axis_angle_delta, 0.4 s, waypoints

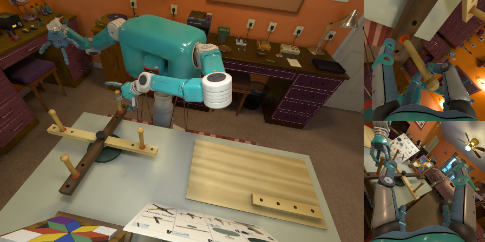R 372 -311 1114, 57 82 -7, 82 -57 -8, 126, tips 0 -73 123, 72 0 123, 0 72 123, -72 0 123. L 353 -20 958, 16 -76 -63, 99 16 5, 10, tips 0 12 121, 75 0 122, 0 -12 122, -78 0 121. Base. Camera 802 525 1510, -63 -29 -72, -49 87 8

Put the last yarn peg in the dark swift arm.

right position: 0.0 0.0 0.0
left position: 0.1 0.1 -0.6; rotation: 0.66 0.67 0.33 0.2; gripper: 0.0; thumb: 0.0 -2.2 -1.6; index: 0.0 0.0 0.0; middle: 0.0 3.0 -2.3; ring: 0.0 0.0 0.0
base: 0.0 0.0 0.0
